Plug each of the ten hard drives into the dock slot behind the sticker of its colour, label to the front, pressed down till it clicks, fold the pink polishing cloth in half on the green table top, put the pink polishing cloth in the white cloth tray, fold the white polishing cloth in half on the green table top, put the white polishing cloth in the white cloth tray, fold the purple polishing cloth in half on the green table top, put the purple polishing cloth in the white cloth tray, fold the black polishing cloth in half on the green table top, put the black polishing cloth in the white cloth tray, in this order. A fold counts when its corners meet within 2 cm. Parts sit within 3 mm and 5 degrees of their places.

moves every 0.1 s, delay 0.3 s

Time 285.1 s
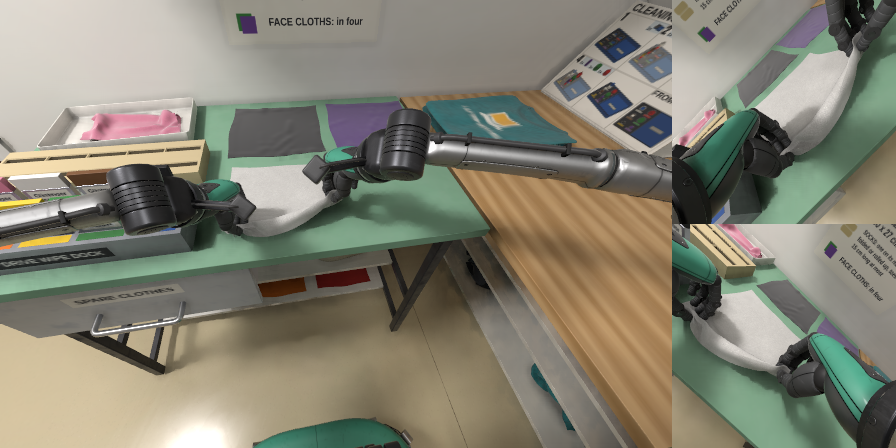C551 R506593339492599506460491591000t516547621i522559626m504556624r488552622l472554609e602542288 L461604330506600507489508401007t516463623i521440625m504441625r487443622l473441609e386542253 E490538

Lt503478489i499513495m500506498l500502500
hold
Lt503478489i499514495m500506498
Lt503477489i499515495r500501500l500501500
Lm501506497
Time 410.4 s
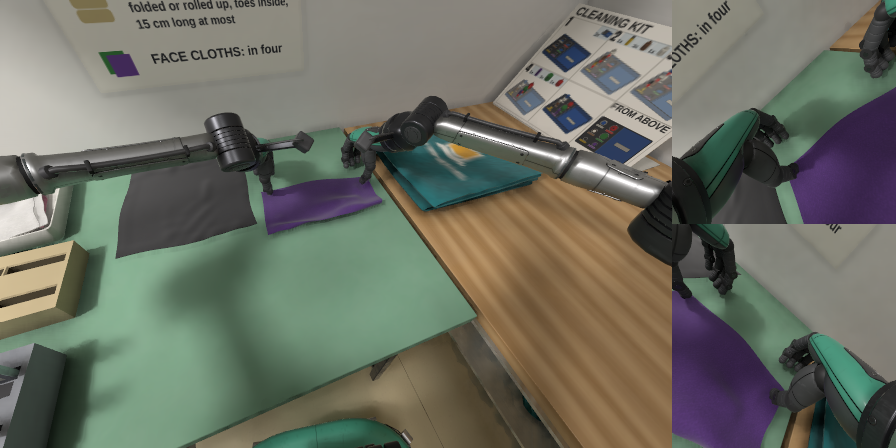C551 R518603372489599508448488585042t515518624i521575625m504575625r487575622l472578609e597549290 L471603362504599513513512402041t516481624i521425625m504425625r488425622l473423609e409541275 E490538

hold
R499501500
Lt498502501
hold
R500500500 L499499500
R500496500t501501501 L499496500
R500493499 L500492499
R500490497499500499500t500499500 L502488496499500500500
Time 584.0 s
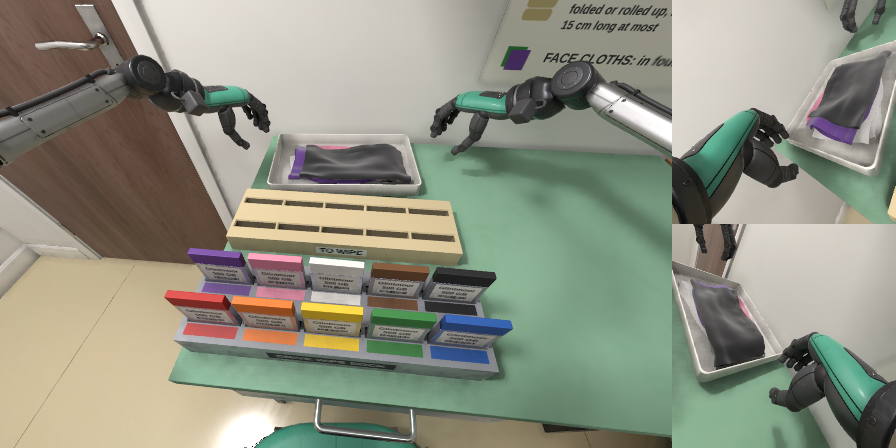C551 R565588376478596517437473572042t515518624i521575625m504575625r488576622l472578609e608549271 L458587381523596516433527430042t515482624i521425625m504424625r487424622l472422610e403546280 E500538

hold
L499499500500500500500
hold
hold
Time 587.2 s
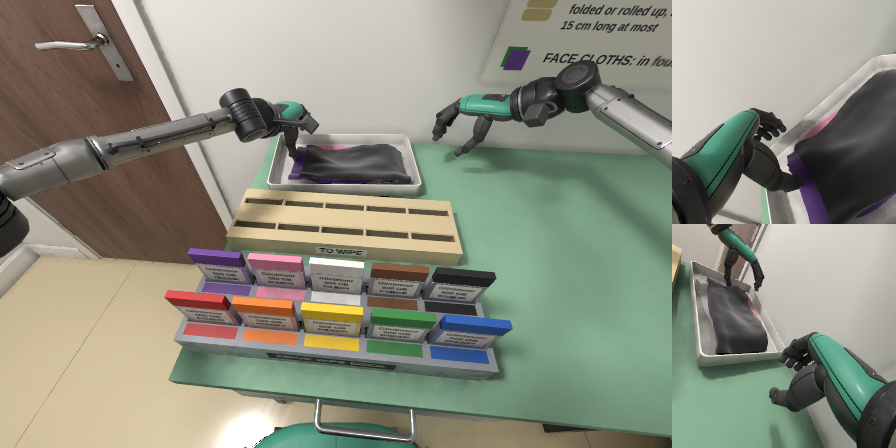C551 R566589377476596515430472566042t515518624i521575625m504575625r488576622l472578609e606550273 L484596388514594531475534409073t515497624i521410625m504409625r487409622l472407608e414546288 E500538

hold
hold
L499499498
L499500496
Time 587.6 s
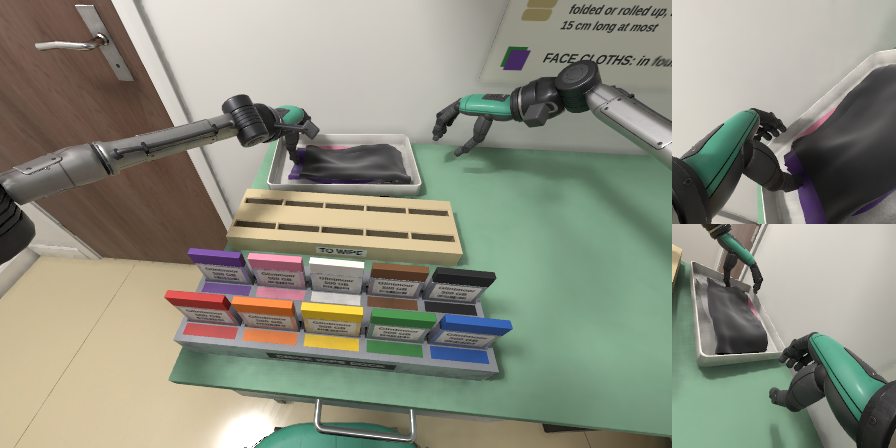C551 R566589377476596515430472566042t515518624i521575625m504575625r488576622l472578609e606550273 L484597388514594531475534409073t515497624i521410625m504409625r487409622l472407608e415546288 E500538

L499500494
L500500493
L500500493
L500500494
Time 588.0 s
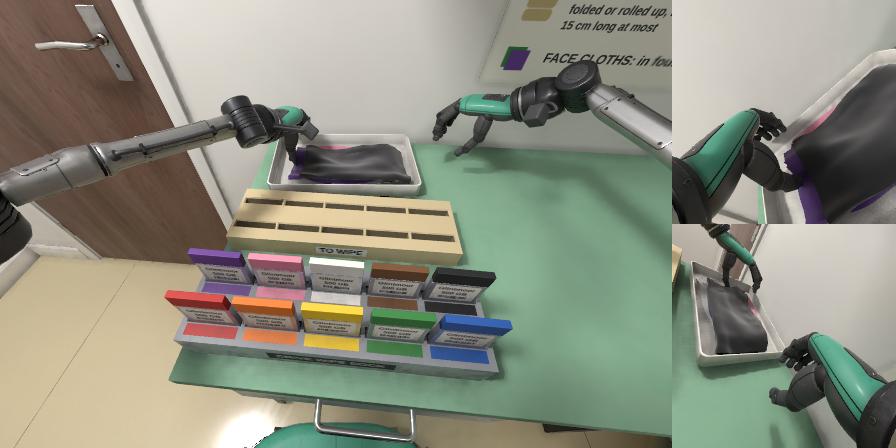C551 R566589377476596515430472566042t515518624i521575625m504575625r488576622l472578609e606550273 L484597387514594532475534409073t515497624i521410625m504409625r487409622l472407608e413547287 E500538

hold
hold
hold
hold
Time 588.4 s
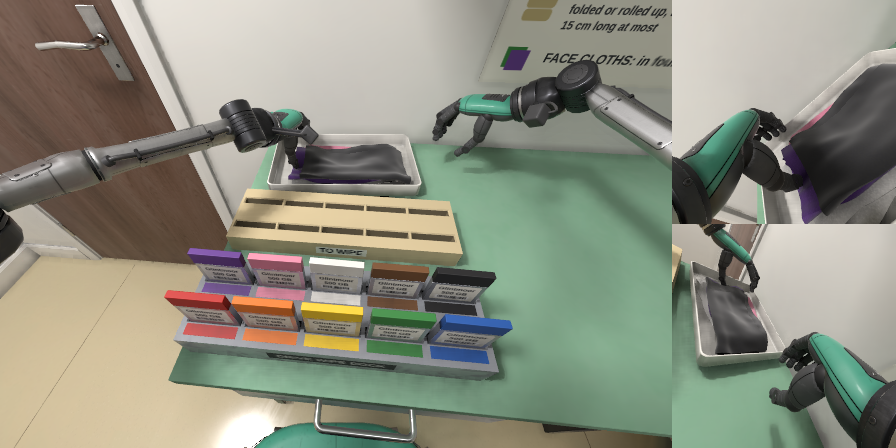C551 R566589377476596515430472566042t515518624i521575625m504575625r488576622l472578609e606550273 L484597385514594532475534409073t515497624i521410625m504409625r487409622l472407608e412547286 E500538

L500501500
L500502500
L500502499
L500500497
L499500495
L499500495
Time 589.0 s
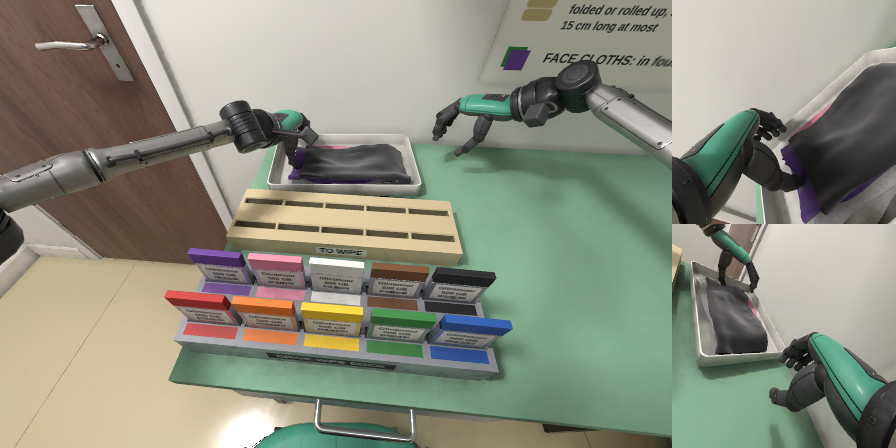C551 R566589377476596515430472566042t515518624i521575625m504575625r488576622l472578609e606550273 L484598384514594532475534409072t515497624i521410625m504409625r487409622l472407608e412547286 E500538

L499500496
L500500496
hold
hold
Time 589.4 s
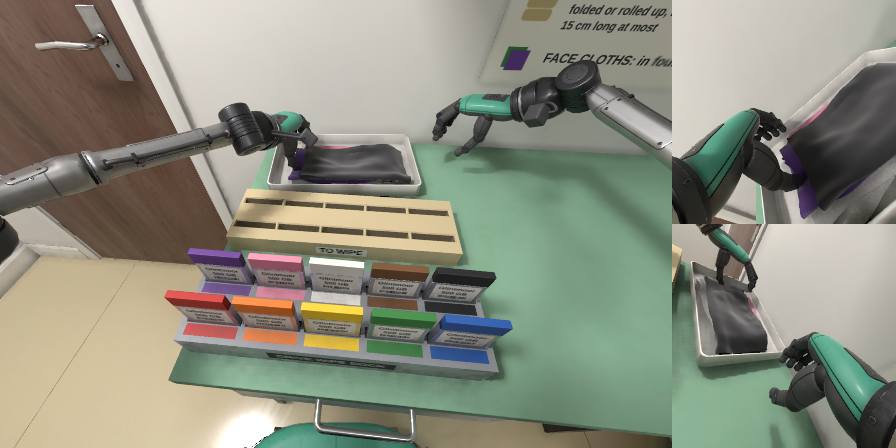C551 R566589377476596515430472566042t515518624i521575625m504575625r488576622l472578609e606550273 L484598383514594532475534409072t515497624i521410625m504409625r487409622l472407608e411547285 E500538

Lt501501500
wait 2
L500500498e499497500
L500500496t500501500
L499499495
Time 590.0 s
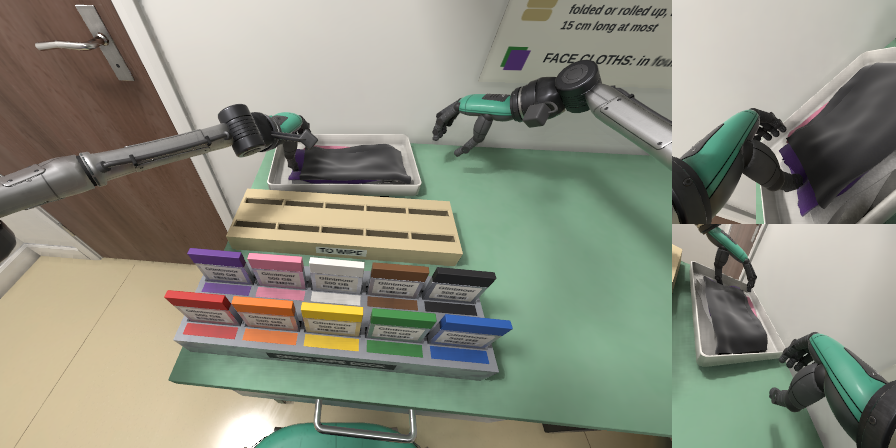C551 R566589377476596515430472566042t515518624i521575625m504575625r488576622l472578609e606550273 L484598382514594532475534409072t515497624i521410625m504409625r487409622l472407608e410548285 E500538

L500499495t500502500
L500498497
L500496498
L500491499
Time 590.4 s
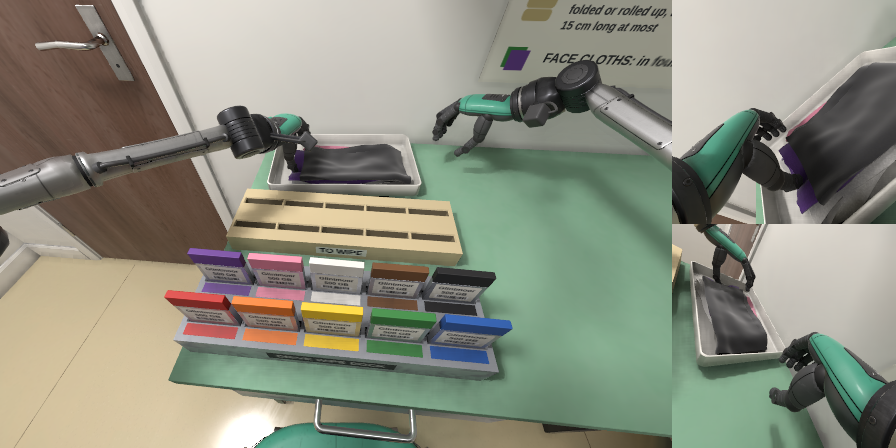C551 R566589377476596515430472566042t515518624i521575625m504575625r488576622l472578609e606550273 L484598380514594532475534409073t515498624i521410625m504409625r487409622l472407608e409547285 E500538

L500487500t500499500
L500483501
L500482501
L500488501
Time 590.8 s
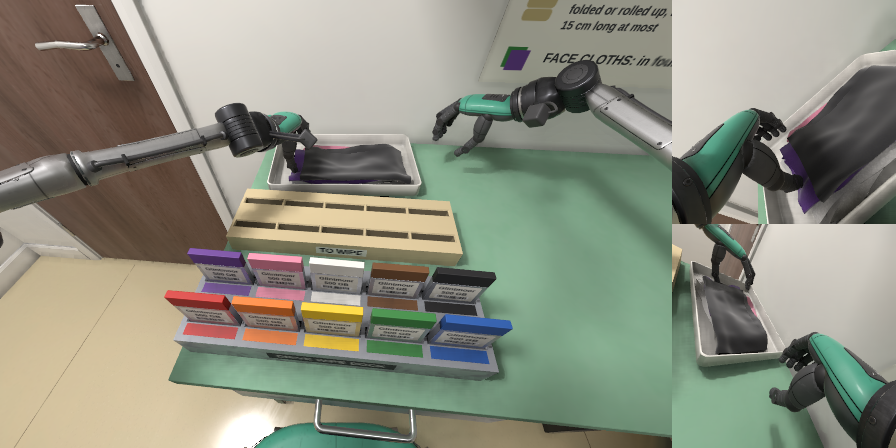C551 R566589377476596515430472566042t515518624i521575625m504575625r488576622l472578609e606550273 L483595380514594532475534409074t515498624i521410625m504409625r487409622l472407608e408546284 E500538

hold
hold
hold
L497498500500505500500
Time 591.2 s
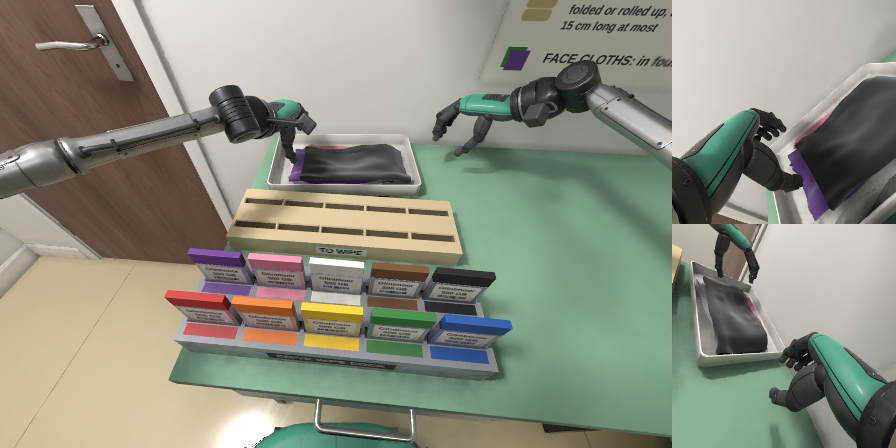C551 R566589377476596515430472566042t515518624i521575625m504575625r488576622l472578609e606550273 L483590381514594532475534409073t515497624i521410625m504409625r487409622l472407608e408544285 E500538

L493496500499510500500
L486492502499513501500
L481490502499513501500e489483494
L473490503499513500500
L468491503499513500500
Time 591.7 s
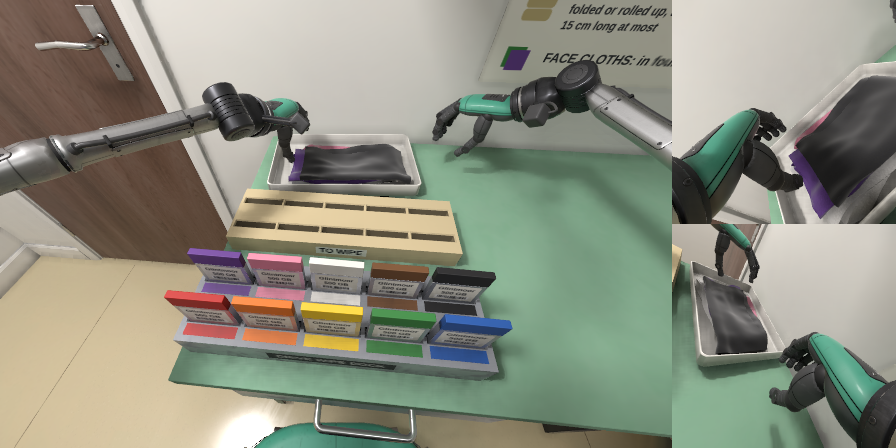C551 R566589377476596515430472566042t515518624i521575625m504575625r488576622l472578609e606550273 L482589381517594529467533412073t515497624i521410625m504409625r487409622l472407608e406541284 E500538

L465497504499513500500
L466503504499513500500
L470508503499513500500
L476507502500513501500
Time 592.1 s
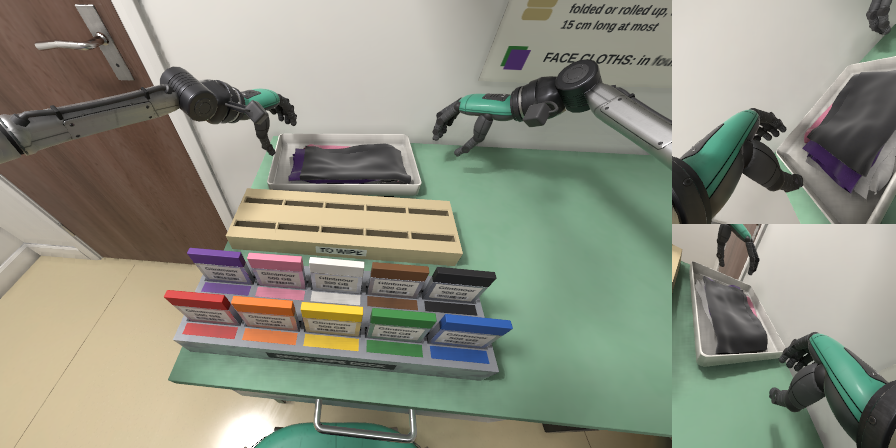C551 R566589377476596515430472566042t515518624i521575625m504575625r488576622l472578609e606550273 L471586382521595525451532419073t515497624i521410625m504409625r487409622l472407608e401538280 E500538

L484505501500513501500
L490502501499513500500
L496501501499508500500
L499500500
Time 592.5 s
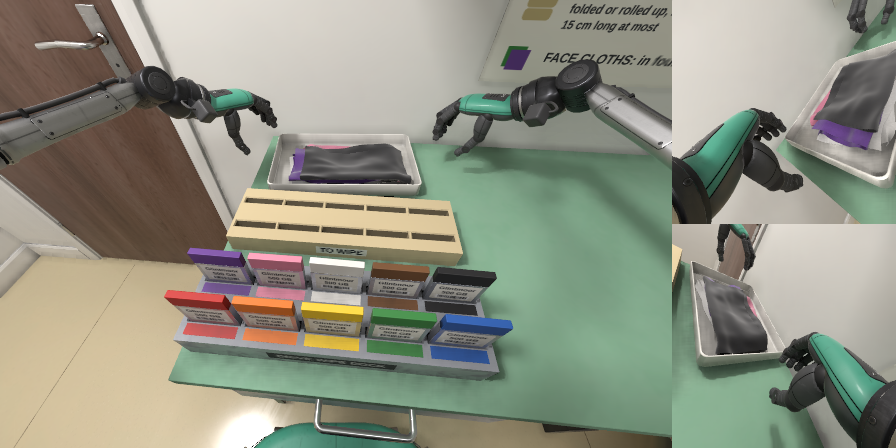C551 R566589377476596515430472566042t515518624i521575625m504575625r488576622l472578609e606550273 L459588383525595520437532429073t515497624i521410625m504409625r487409622l472407608e402545280 E500538

hold
hold
L502499499500496501500t500498500i500503500m500503500r500502500l500507501
L503499498499492501500t500492500i500509500m500508500r500508500l500513501
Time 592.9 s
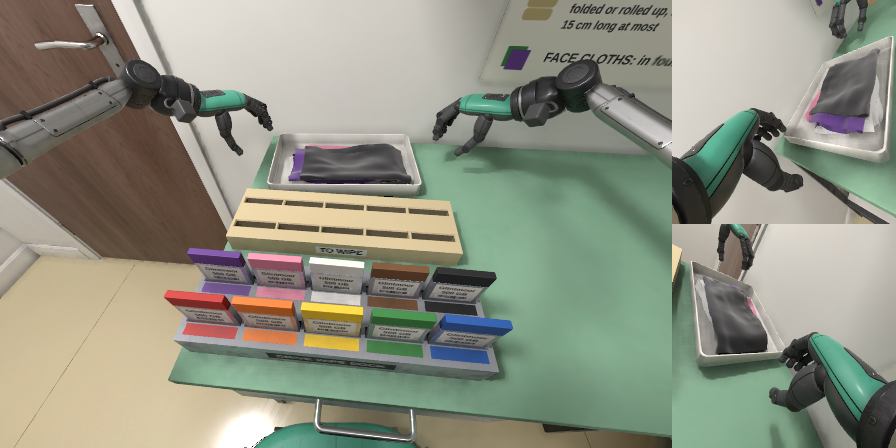C551 R566589377476596515430472566042t515518624i521575625m504575625r488576622l472578609e606550273 L458589384526595517430531435073t515497624i521410625m504409625r487409622l472407608e404546281 E500538

L505499497498490502500t500488500i500513500m500512500r500512500l500515501
L506499496498489502500t500489500i500512500m500512500r500512500l500513500
L510497495498489502500t500490500i500512500m500512500r500512500l500513500e495484498
L511497493498489501500t500490500i500512500m500512500r500512500l500511500e495482498
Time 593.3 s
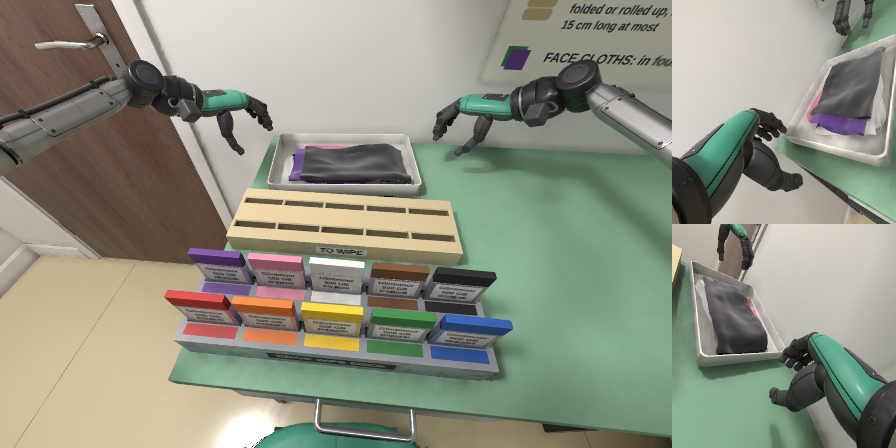C551 R566589377476596515430472566042t515518624i521575625m504575625r488576622l472578609e606550273 L458589383524595518435529430062t515492625i521416625m504415625r487414622l472418609e402544280 E500538

L514497491497490502500t500490500i500512500m500512500r500513500l500505500
L516498490497490502500t500490500i500505500m500506500r500506500l500503500
L518496490498490502500i500502500r500505500
L519497489498489501500t500493498i500505499m500503499
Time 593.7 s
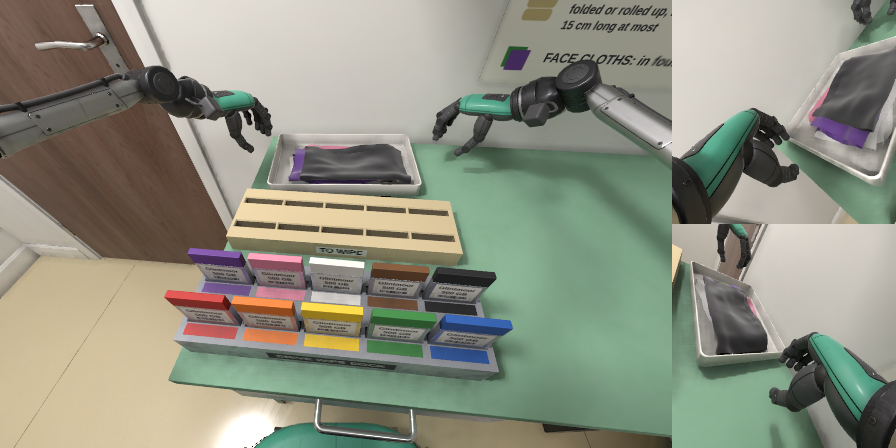C551 R566589377476596515430472566042t515518624i521575625m504575625r488576622l472578609e606550273 L463588380518597518447524419029t515478625i521434625m504433626r487433622l472434609e400537279 E500538

L520498489498489501500t500498500i500502500m500503500
L520500489497489502500t500497499m500501499
L519504491497489502500t501490498i500504499m500502499e510493507
L517506493498489502500t499500500i500501500m500501500
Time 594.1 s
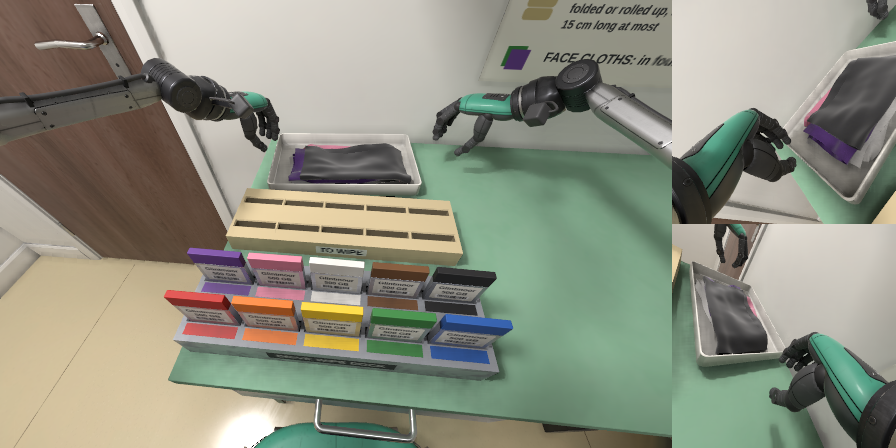C551 R566589377476596515430472566042t515518624i521575625m504575625r488576622l472578609e606550273 L469587377513598517458521412017t515469624i521438625m504436625r487437622l472435609e401533280 E500538

L514507495498489502500t500497499i500503499m500502500
L512506495498490501500t499505502i500497501m500499501
L510505496498490501500t500503501
L508505497498489502500
